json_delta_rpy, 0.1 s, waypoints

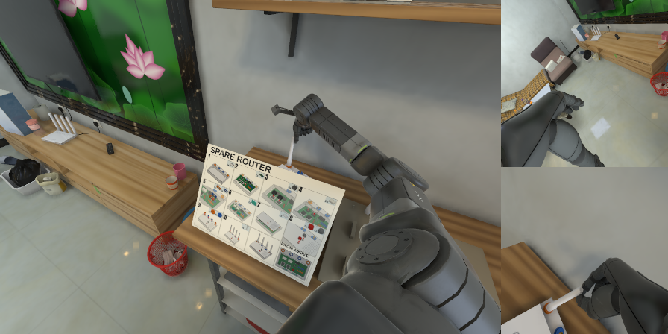R 483 -647 178, 4 -5 -100, 58 -81 7, 0, tips 17 42 123, 17 53 124, 7 44 73, -10 41 66, -21 40 59. L 295 417 426, 0 0 -100, -98 -17 0, 96, tips 15 12 123, 21 -106 124, 4 -106 125, -13 -107 122, -28 -104 102. Base. Head -39 40. Camera 66 -55 638, 58 -48 -66, -63 -77 1

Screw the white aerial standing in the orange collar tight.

{"right": {"position": {"x": 0.6, "y": 0.3, "z": 0.2}, "rotation": {"roll": 0.1, "pitch": -0.1, "yaw": 0.5}, "grip": 0.06, "thumb": {"thumb_x": 0.4, "thumb_y": -10.2, "thumb_z": 1.6}, "index": {"index_x": -2.0, "index_y": 9.9, "index_z": 2.0}, "middle": {"middle_x": 0.0, "middle_y": -0.1, "middle_z": -0.4}, "ring": {"ring_x": -0.1, "ring_y": 0.0, "ring_z": -0.8}, "little": {"little_x": -0.2, "little_y": 0.0, "little_z": -0.9}}, "left": {"position": {"x": 0.3, "y": 0.5, "z": -0.3}, "rotation": {"roll": -0.1, "pitch": -0.2, "yaw": -0.2}}, "base": {"forward": -0.1, "left": 0.2, "turn_left": 0.0}, "head": {"pan": 0.6, "tilt": -0.2}}
